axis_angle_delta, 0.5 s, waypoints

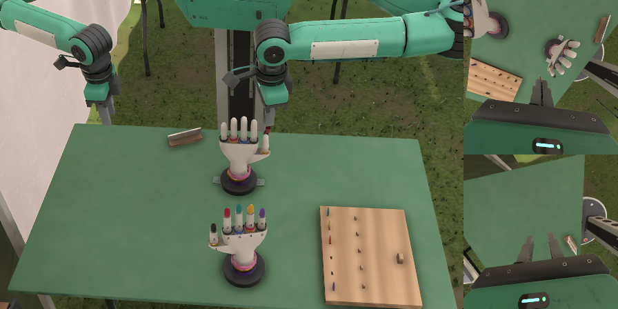R 435 -259 198, -1 1 -100, -100 -8 1, 31. L 469 137 270, -4 0 -100, -93 -36 3, 1. Base. Camera 1388 207 1094, -69 -12 -71, -16 99 -1

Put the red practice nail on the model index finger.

right position: 0.0 0.0 0.0; rotation: 0.84 -0.54 0.00 0.1
left position: -4.7 -3.9 0.6; rotation: -0.06 0.04 -1.00 15.9; gripper: 0.0
base: 0.0 0.0 0.0
